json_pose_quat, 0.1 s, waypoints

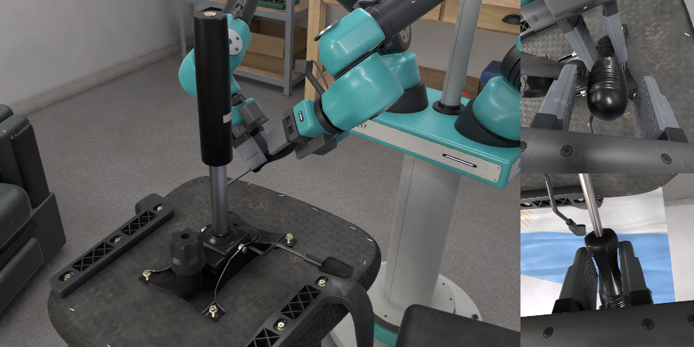R 700 -45 964, -5 70 -71, -99 -15 -8, 24. L 689 8 1005, 15 -70 -70, -88 23 -42, 54. Camera 1319 519 1450, -63 -57 -53, -67 74 0
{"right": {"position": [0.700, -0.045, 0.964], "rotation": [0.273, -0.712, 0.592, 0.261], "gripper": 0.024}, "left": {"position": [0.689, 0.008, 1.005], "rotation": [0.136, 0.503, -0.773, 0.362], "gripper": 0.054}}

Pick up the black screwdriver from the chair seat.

{"right": {"gripper": 0.000}, "left": {"position": [0.690, 0.002, 1.000], "rotation": [0.138, 0.504, -0.772, 0.362]}}
